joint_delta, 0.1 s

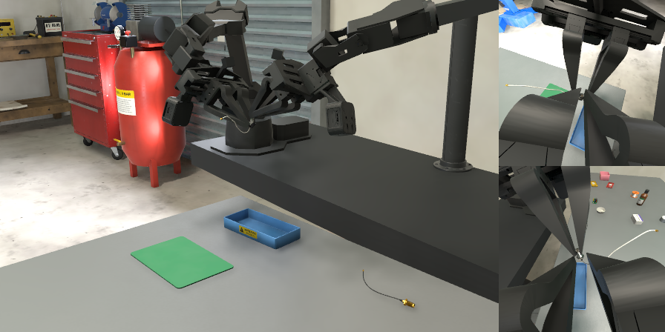R joints 43 34 58 50 63 92, 408 47 1044, -15 79 -59, 91 34 23, 15. L joints 47 3 101 18 25 138, 397 64 1060, 43 -67 -61, -90 -35 -26, 5. Camera 894 796 1250, -52 -80 -30, -83 56 -3

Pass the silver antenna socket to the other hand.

R497497508502502493500 L500500500500500500495
